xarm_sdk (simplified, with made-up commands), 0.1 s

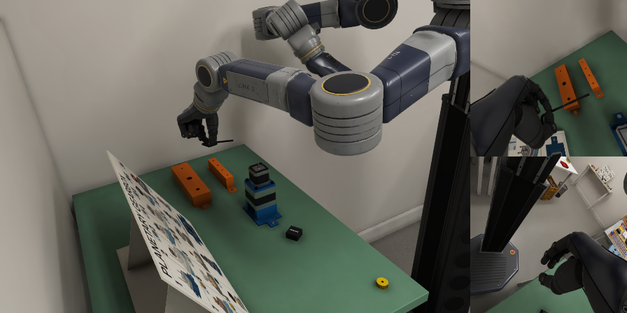R 239 13 263, 0 0 -100, -86 51 0, 14, tips 15 32 124, 23 61 126, 6 61 125, -10 40 66, -22 39 60. L 559 28 207, 0 0 -100, -57 82 0, 0, tips 18 -37 106, 19 -52 108, 7 -44 67, -10 -41 59, -22 -41 54. Base. Camera 480 843 607, 1 -88 -47, -100 3 -9
right.set_servo_cartesian([239.1, 13.3, 263.2, 179.9, -0.2, -121.0])
right.set_gripper_position(121)
right.move_thumb(15.0, 32.5, 124.5)
right.move_index(23.5, 61.0, 125.7)
right.move_middle(6.4, 61.3, 125.3)
right.move_ring(-9.8, 40.0, 66.1)
right.move_little(-21.6, 39.3, 59.8)
left.set_servo_cartesian([558.7, 27.6, 207.3, -179.9, -0.1, -145.1])
left.set_gripper_position(0)
left.move_thumb(17.7, -37.3, 106.0)
left.move_index(19.4, -51.7, 107.8)
left.move_middle(6.7, -44.3, 66.8)
left.move_ring(-10.0, -41.2, 59.0)
left.move_little(-21.6, -40.9, 53.9)
base.move(0.0, 0.0, 0.0)

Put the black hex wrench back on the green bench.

right.set_servo_cartesian([230.7, 25.0, 262.8, 179.8, -0.2, -118.5])
right.set_gripper_position(123)
right.move_thumb(15.2, 32.6, 124.5)
right.move_middle(6.4, 61.4, 125.2)
right.move_ring(-9.9, 40.0, 65.9)
right.move_little(-21.3, 39.4, 59.3)
left.set_servo_cartesian([558.7, 27.5, 207.5, -179.9, -0.1, -145.0])
left.move_thumb(18.1, -39.9, 104.8)
left.move_index(19.9, -48.8, 106.2)
left.move_middle(6.7, -44.3, 66.7)
left.move_ring(-10.3, -40.8, 59.4)
left.move_little(-20.9, -40.0, 54.7)
base.move(7.2, -1.6, -2.1)
